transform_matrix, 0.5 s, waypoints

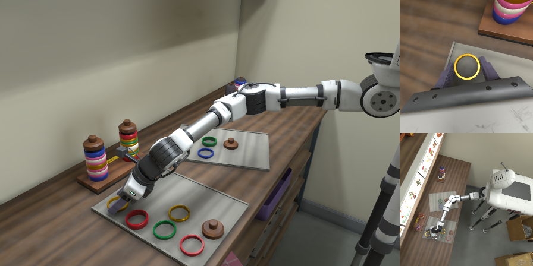R 773 530 24, 57 29 -77, 46 -89 1, 60. Base. Camera 241 943 588, 48 -74 -47, -83 -55 3
matrix: 0.681 0.463 0.567 0.773 0.359 -0.887 0.291 0.530 0.638 0.005 -0.770 0.024; gripper: 0.060
base: 0.000 0.000 0.000

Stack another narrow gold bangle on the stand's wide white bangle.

matrix: 0.682 0.463 0.566 0.774 0.360 -0.886 0.292 0.527 0.637 0.005 -0.771 0.050; gripper: 0.054
